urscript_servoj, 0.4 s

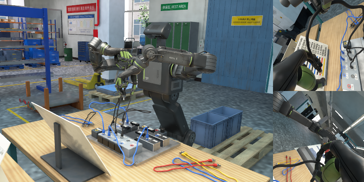R joints 90 5 -56 63 128 -73 -62, 454 150 438, -7 57 -82, -46 71 53, 0, tips 18 35 107, 22 52 109, 6 45 63, -10 43 56, -22 42 51. L joints 116 55 -103 90 115 -63 -23, 530 232 331, 6 4 -100, -57 82 0, 31, tips 15 -24 125, 24 -70 126, 6 -70 126, -10 -40 66, -21 -39 59. Torso joints 457. Base. Camera 1316 1103 612, -68 -70 -23, -72 69 3
servoj([1.5702, 0.0793, -0.9768, 1.1013, 2.2374, -1.2815, -1.0875]) # right
rq_move(255) # right
set_thumb([0.018, 0.035, 0.107]) # right
set_index([0.022, 0.052, 0.109]) # right
set_middle([0.006, 0.045, 0.063]) # right
set_ring([-0.010, 0.043, 0.056]) # right
set_little([-0.022, 0.042, 0.051]) # right
servoj([2.0263, 0.9522, -1.7897, 1.5759, 2.0027, -1.1006, -0.4090]) # left
rq_move(171) # left
set_thumb([0.015, -0.024, 0.125]) # left
set_index([0.024, -0.070, 0.126]) # left
set_middle([0.006, -0.070, 0.126]) # left
set_ring([-0.010, -0.040, 0.066]) # left
set_little([-0.021, -0.039, 0.059]) # left
set_torso([0.457])
set_base([0.000, 0.000, 0.0000])

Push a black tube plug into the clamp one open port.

set_thumb([0.018, 0.043, 0.103]) # right
set_index([0.021, 0.044, 0.104]) # right
set_ring([-0.010, 0.042, 0.056]) # right
set_little([-0.021, 0.041, 0.051]) # right
servoj([2.0211, 0.9381, -1.7881, 1.5677, 2.0003, -1.0957, -0.4038]) # left
rq_move(215) # left
set_thumb([0.015, -0.032, 0.124]) # left
set_index([0.024, -0.059, 0.125]) # left
set_middle([0.006, -0.061, 0.125]) # left
set_little([-0.022, -0.039, 0.059]) # left
set_base([0.000, 0.000, -0.0002])
